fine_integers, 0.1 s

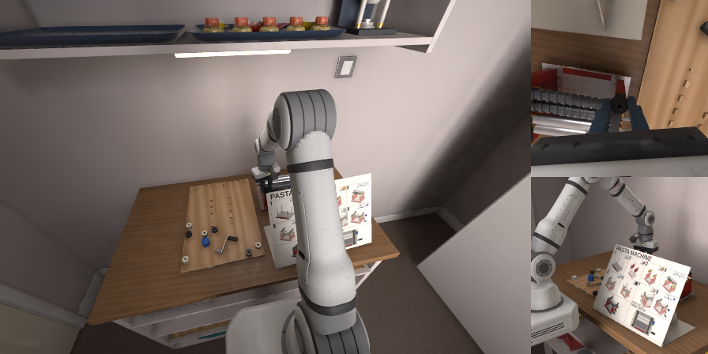R 598 22 998, 0 -1 -100, -27 96 -1, 25. Base. Camera 6 135 1608, 73 -14 -67, -18 -98 0
59821,2205,99831,4226,-31120,104,2506,0,0,0

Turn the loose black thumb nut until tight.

59856,2304,99904,8981,-30104,104,4006,7,3,-3
